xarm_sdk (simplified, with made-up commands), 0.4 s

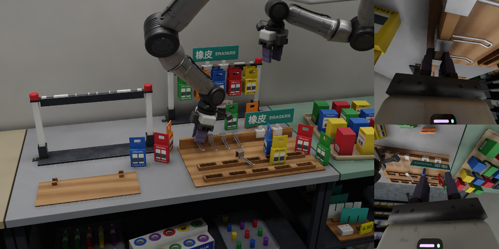R 322 -90 1158, 0 1 -100, 7 -100 -1, 36. L 322 214 898, 6 25 -97, -97 24 0, 20. Base. Camera -835 868 1583, 80 -42 -43, -46 -89 0
right.set_servo_cartesian([321.6, -89.9, 1157.5, -179.6, -0.3, 4.3])
right.set_gripper_position(328)
left.set_servo_cartesian([321.8, 213.5, 897.7, -179.9, 15.0, -103.7])
left.set_gripper_position(179)
base.move(0.0, 0.0, 0.0)

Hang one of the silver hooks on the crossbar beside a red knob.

right.set_servo_cartesian([321.9, -89.7, 1157.5, -179.6, -0.3, 4.3])
left.set_servo_cartesian([322.3, 214.4, 905.7, -179.8, 15.0, -103.7])
left.set_gripper_position(96)
base.move(0.0, 0.1, 0.0)
